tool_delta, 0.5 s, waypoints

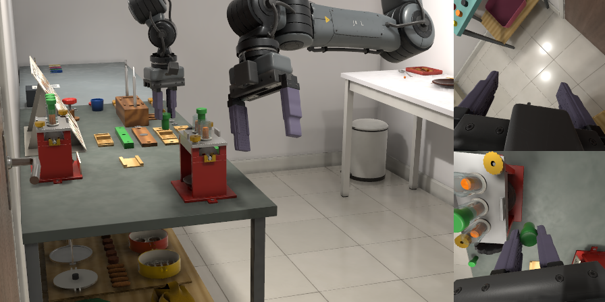R -163 381 1726, 0 100 0, -85 -1 -52, 26. L 62 265 1030, 9 88 -46, -72 37 58, 94. Base. Camera 593, 0 27 96, 100 0 0

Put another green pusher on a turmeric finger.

R573439425500500500474 L500500501499499500500 B500500500
